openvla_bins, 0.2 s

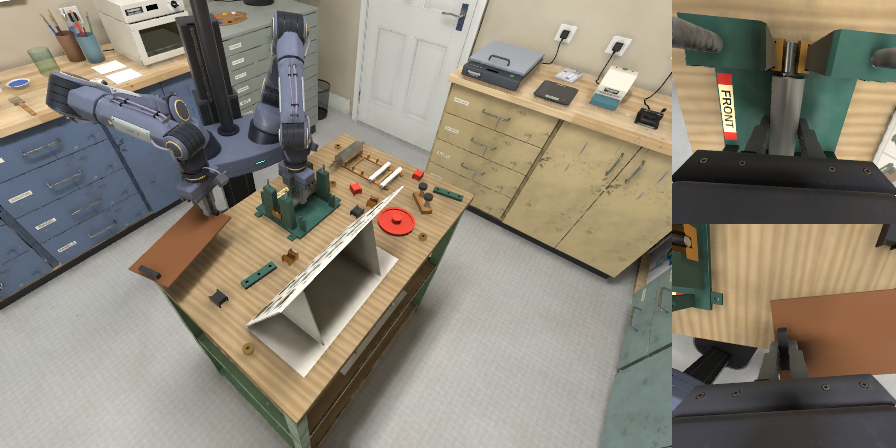R -357 -42 919, -3 67 74, -39 67 -63, 12. L -122 -89 1055, -3 67 74, 77 49 -41, 36. Base. Camera 777, 4 -67 -74

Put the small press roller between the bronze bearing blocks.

128 128 128 128 128 128 0 128 128 128 128 128 128 106 128 128 128
